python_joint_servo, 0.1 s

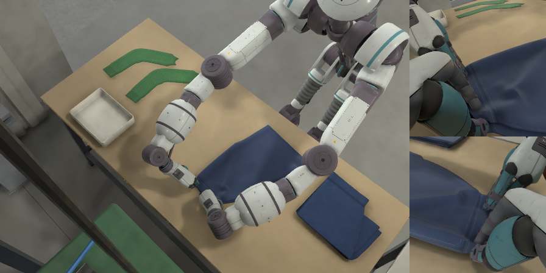R joints 99 9 -79 26 116 -86 -73, 853 -44 21, -34 0 -94, -1 100 0, 0, tips 22 58 152, 24 78 154, 9 56 78. L joints 96 16 -74 33 116 -87 -74, 844 97 22, -33 -8 -94, -1 100 -9, 5, tips 22 -43 153, 23 -82 154, 9 -54 91. Torso joints 452. Base. Camera 1239 539 1677, -30 -38 -88, -76 65 -2
right.servo_j([1.725, 0.153, -1.381, 0.446, 2.033, -1.508, -1.274])
right.gripper.move(0.000)
right.move_thumb(0.022, 0.058, 0.152)
right.move_index(0.024, 0.078, 0.154)
right.move_middle(0.009, 0.056, 0.078)
left.servo_j([1.675, 0.286, -1.285, 0.575, 2.031, -1.517, -1.286])
left.gripper.move(0.005)
left.move_thumb(0.022, -0.043, 0.153)
left.move_index(0.023, -0.082, 0.154)
left.move_middle(0.009, -0.054, 0.091)
torso.move(0.452)
base.move(0.000, 0.000, 0.000)

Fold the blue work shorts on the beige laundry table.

right.servo_j([1.725, 0.146, -1.384, 0.432, 2.030, -1.511, -1.280])
right.gripper.move(0.001)
right.move_thumb(0.026, 0.088, 0.136)
right.move_index(0.029, 0.047, 0.141)
right.move_middle(0.009, 0.055, 0.079)
left.servo_j([1.677, 0.279, -1.284, 0.562, 2.030, -1.520, -1.290])
left.gripper.move(0.007)
left.move_thumb(0.022, -0.042, 0.153)
left.move_index(0.023, -0.083, 0.154)
